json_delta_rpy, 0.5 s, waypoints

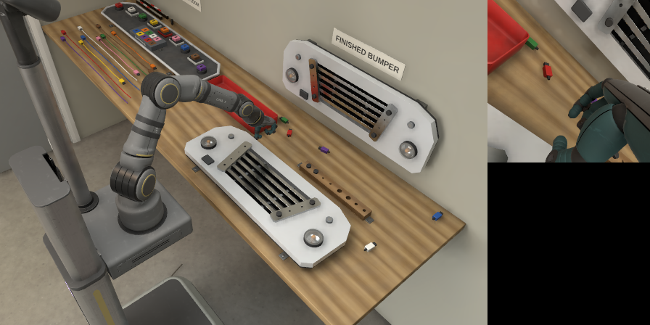R 586 40 101, -1 0 -100, 99 -14 -1, 16, tips 14 19 91, 14 59 92, 5 37 62. Base. Camera -222 -863 1162, 44 56 -70, 79 -62 0

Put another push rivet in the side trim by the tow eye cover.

{"arm": {"position": {"x": 64.0, "y": -163.0, "z": 1.3}, "rotation": {"roll": 0.2, "pitch": -0.4, "yaw": 8.8}, "grip": 0.21, "thumb": {"thumb_x": -0.1, "thumb_y": -0.2, "thumb_z": 0.1}, "index": {"index_x": -0.3, "index_y": 0.1, "index_z": 0.0}, "middle": {"middle_x": 0.0, "middle_y": 0.1, "middle_z": -0.2}}, "base": {"forward": -0.1, "left": 0.1, "turn_left": 0.0}}
